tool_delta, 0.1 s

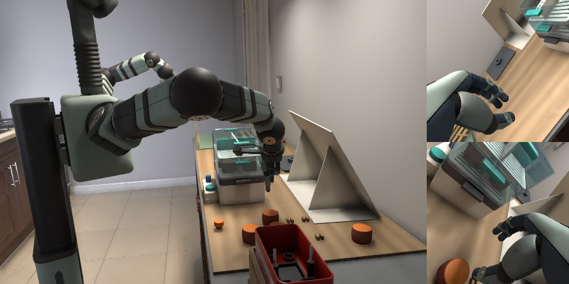R 139 337 870, 0 100 1, 22 -1 98, 55, tips 12 5 105, 20 73 106, 5 73 105, -8 34 55. L -110 188 1386, 0 100 0, -100 0 5, 15, tips 12 -26 104, 20 -53 105, 5 -53 105, -8 -33 55. Base. Camera 462, -1 23 97, 100 6 0

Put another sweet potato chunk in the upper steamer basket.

R493484536501499503501t500499500i500500500m500500500r500500500 L500500500500500500501t500500500i500500500m500500500r500500500 B500500500
